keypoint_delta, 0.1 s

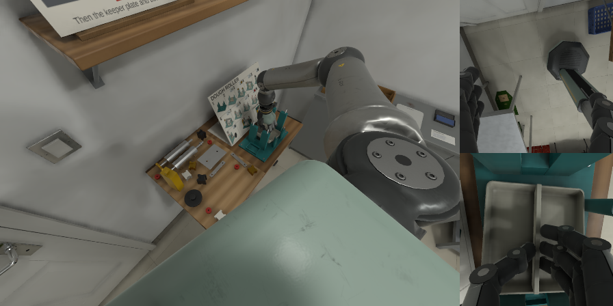R 201 696 619, 17 98 4, 82 -12 -56, 1, tips 0 -9 144, 23 13 145, 0 9 147, -23 6 147. L -521 190 -151, 2 100 1, 81 -2 59, 126, tips 0 76 145, 23 -74 147, 0 -74 147, -23 -74 147. Base. Head -36 56. Camera 767, 0 83 55, 100 0 0

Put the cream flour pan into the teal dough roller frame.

R501508499501500495494501500t500512494i500500500m500487494r500495497 L500500500 E501500
